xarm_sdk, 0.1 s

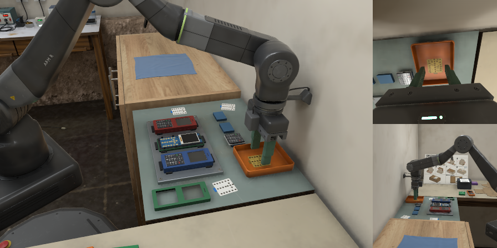R 458 -523 33, 0 0 -100, -55 -84 0, 50. Camera -47 -774 469, 59 59 -55, 70 -71 -1
arm.set_servo_cartesian([458.0, -522.6, 32.9, -180.0, 0.0, -33.0])
arm.set_gripper_position(389)

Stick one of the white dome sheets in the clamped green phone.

arm.set_servo_cartesian([463.2, -496.4, 47.9, -180.0, -0.3, -33.0])
